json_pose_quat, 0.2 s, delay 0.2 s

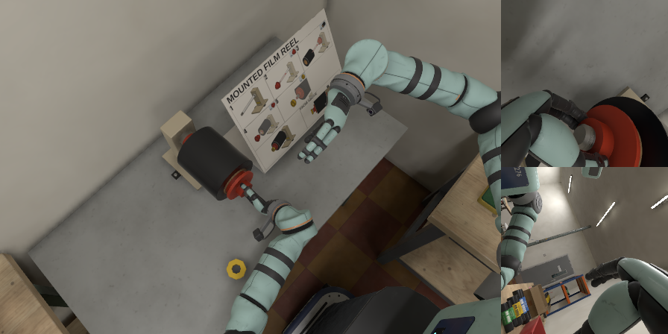R 453 -146 447, 15 79 -60, -38 60 70, 81, tips 13 -13 102, 18 91 103, 3 92 104. L 568 -74 149, 100 -2 2, -1 14 99, 35, tips 12 -15 105, 18 -62 105, 4 -62 105. Base. Camera 307 124 1053, 30 -26 -92, -72 -69 -4
{"right": {"position": [0.453, -0.146, 0.447], "rotation": [0.155, -0.144, 0.882, 0.422], "gripper": 0.081, "thumb": [0.013, -0.013, 0.102], "index": [0.018, 0.091, 0.103], "middle": [0.003, 0.092, 0.104]}, "left": {"position": [0.568, -0.074, 0.149], "rotation": [0.543, 0.466, 0.523, 0.462], "gripper": 0.035, "thumb": [0.012, -0.015, 0.105], "index": [0.018, -0.062, 0.105], "middle": [0.004, -0.062, 0.105]}, "base": [0.000, 0.000, 0.000]}

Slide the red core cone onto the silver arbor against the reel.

{"right": {"thumb": [0.013, -0.012, 0.103], "index": [0.018, 0.092, 0.103]}, "left": {"position": [0.579, -0.074, 0.151], "rotation": [0.544, 0.467, 0.522, 0.463], "gripper": 0.020, "thumb": [0.014, -0.044, 0.096], "index": [0.017, -0.040, 0.099], "middle": [0.004, -0.050, 0.102]}}
